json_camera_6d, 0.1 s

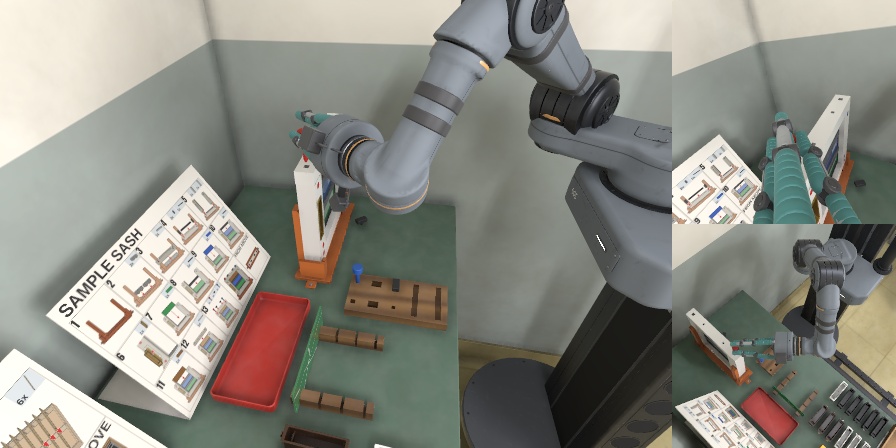R -60 -178 721, -46 -41 79, 71 -71 4, 27. Base. Camera 1468, -3 -77 -64
{"arm": {"position": [-0.060, -0.178, 0.721], "rotation": [-0.541, -0.577, -0.611, 0.705, -0.707, 0.043], "gripper": 0.027}, "base": [0.000, 0.000, 0.000]}

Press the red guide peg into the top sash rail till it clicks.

{"arm": {"position": [-0.060, -0.176, 0.732], "rotation": [-0.533, -0.575, -0.621, 0.720, -0.694, 0.025], "gripper": 0.000}, "base": [0.000, 0.000, 0.000]}
